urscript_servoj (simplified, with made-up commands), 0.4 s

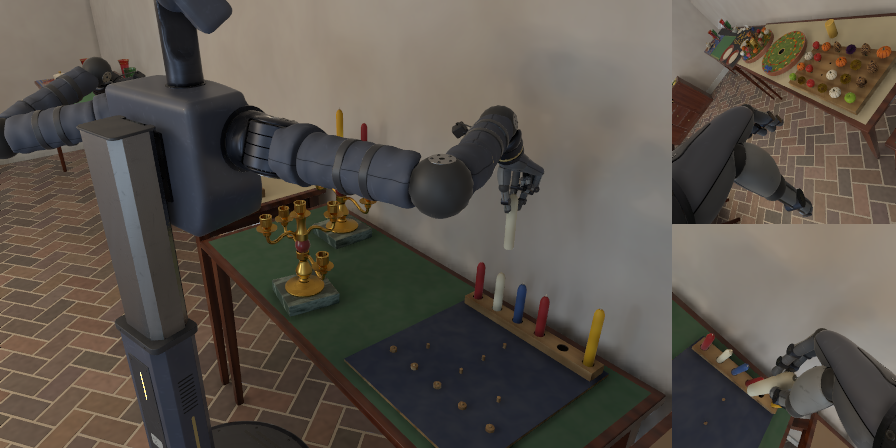R joints 70 90 -68 104 73 -62 24, 491 -508 381, -6 -7 -100, 99 -12 -5, 13, tips 15 31 124, 24 57 125, 6 61 125, -10 43 56, -22 42 51. L joints 103 140 -82 133 69 -81 42, 200 579 423, 0 0 -100, -62 -78 0, 96, tips 15 12 123, 21 -106 124, 4 -106 125, -13 -107 122, -28 -104 102. Torso joints 810. Camera -570 -929 889, 67 59 -45, 65 -76 -3
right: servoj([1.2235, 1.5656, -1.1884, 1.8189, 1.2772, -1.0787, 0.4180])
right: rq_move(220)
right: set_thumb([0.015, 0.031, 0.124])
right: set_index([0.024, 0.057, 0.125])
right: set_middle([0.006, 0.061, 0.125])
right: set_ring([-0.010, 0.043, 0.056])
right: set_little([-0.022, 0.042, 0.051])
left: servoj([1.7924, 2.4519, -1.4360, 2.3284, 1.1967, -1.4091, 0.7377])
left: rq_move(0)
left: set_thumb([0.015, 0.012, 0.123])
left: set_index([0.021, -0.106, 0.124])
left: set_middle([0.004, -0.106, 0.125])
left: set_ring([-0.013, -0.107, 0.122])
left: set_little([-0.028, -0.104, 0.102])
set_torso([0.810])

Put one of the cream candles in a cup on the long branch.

right: servoj([1.2127, 1.6008, -1.1538, 1.9932, 1.5703, -1.0519, -0.0104])
right: rq_move(255)
right: set_thumb([0.016, 0.046, 0.120])
right: set_index([0.022, 0.049, 0.122])
right: set_middle([0.006, 0.053, 0.122])
right: set_ring([-0.010, 0.042, 0.056])
right: set_little([-0.021, 0.042, 0.051])
